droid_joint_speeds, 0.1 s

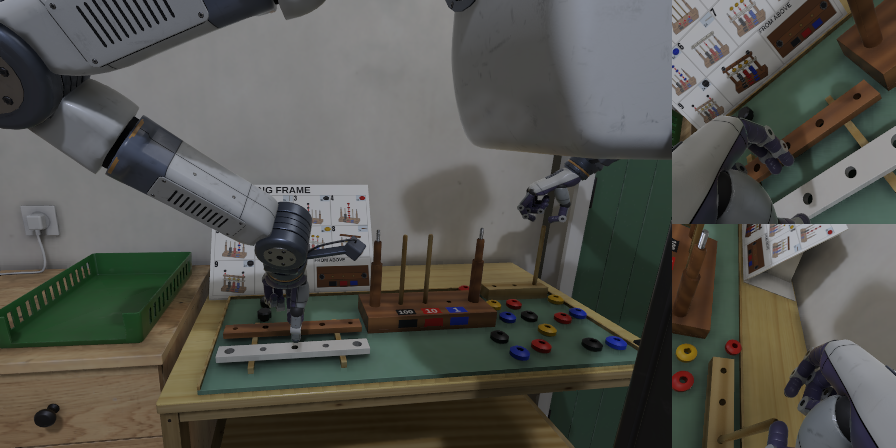R joints 42 60 -54 87 96 -55 -50, 541 -318 201, 0 0 -100, 50 87 0, 14, tips 18 27 107, 18 67 108, 7 44 74, -10 40 66, -21 39 59. L joints 31 71 -95 123 -13 -53 100, 328 287 77, 0 0 -100, -100 0 0, 46, tips 15 -16 124, 24 -77 125, 7 -77 125, -10 -40 66, -22 -39 60. Torso joints 876. Base. Camera -254 295 411, 96 -13 -25, -13 -99 2

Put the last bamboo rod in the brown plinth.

[0.00, 0.01, 0.01, -0.01, 0.01, -0.01, -0.02, 0.86, 0.000, 0.000, 0.000, 0.000, 0.000, 0.000, 0.000, 0.000, 0.000, 0.000, 0.000, 0.000, 0.000, 0.000, 0.000, 0.00, 0.00, 0.00, 0.00, 0.00, 0.00, 0.00, 0.52, 0.000, 0.000, 0.000, 0.000, 0.000, 0.000, 0.000, 0.000, 0.000, 0.000, 0.000, 0.000, 0.000, 0.000, 0.000, 0.000, 0.000, 0.000, 0.00]
